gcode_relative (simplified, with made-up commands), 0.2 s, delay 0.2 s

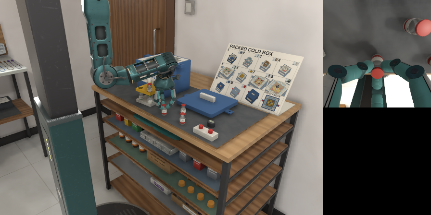R 353 16 919, 1 0 -100, -36 -93 0, 16, tips 0 -16 152, 14 8 152, -14 8 153. Base. Camera -265 -881 1438, 50 75 -44, 83 -56 0

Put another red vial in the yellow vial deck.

G91 G1 X2.9 Y4.5 Z17.5 A0.1 B0.5 C1.0 S0.1
M100 (index) 0.9 0.4 0.9
